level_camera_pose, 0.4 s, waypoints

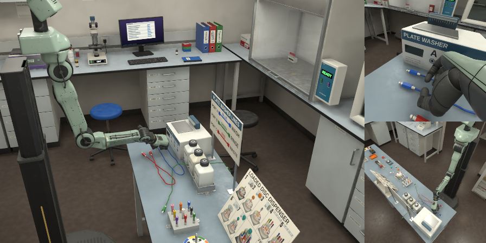R -146 1176 1890, -13 89 44, 91 -7 40, 6, tips 22 39 129, 24 75 131, 8 53 89, -14 49 80. Base. Camera 1208, 0 46 89, 100 -1 0
R464794723487589544591493540006t500500500i500500500m500500500r500500500 B500500500

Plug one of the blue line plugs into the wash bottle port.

R461801727488589544591493540006
